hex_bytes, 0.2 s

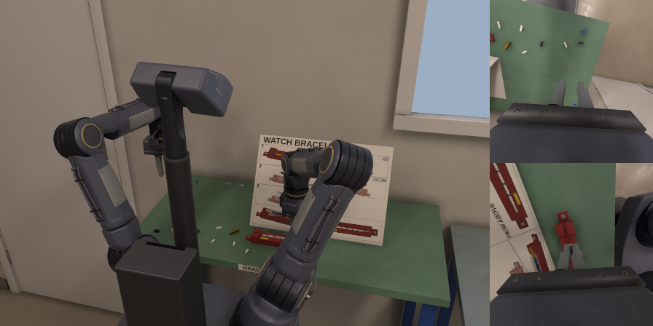R 124 817 1118, 0 100 0, -41 0 -91, 5. L -276 706 1286, 0 100 -1, -98 0 19, 23. Base. Camera 887, -2 47 88, 100 3 0

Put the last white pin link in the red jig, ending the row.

8237C08158068186EDFFF800800800800800800CB0800800800
